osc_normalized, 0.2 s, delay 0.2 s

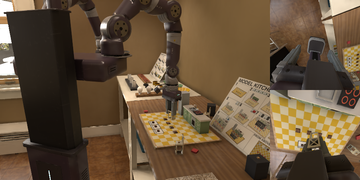R 273 -393 91, -1 -1 -100, -60 -80 1, 29. L 452 98 256, 0 0 -100, 0 -100 0, 94. Base. Camera -684 -540 493, 90 33 -28, 34 -94 -2

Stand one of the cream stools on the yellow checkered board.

[0.115, 0.077, -0.062, 0.010, -0.011, -0.191, 0.62, 0.003, 0.001, -0.001, 0.000, 0.000, 0.000, -1.00, 0.000, 0.000, 0.000]
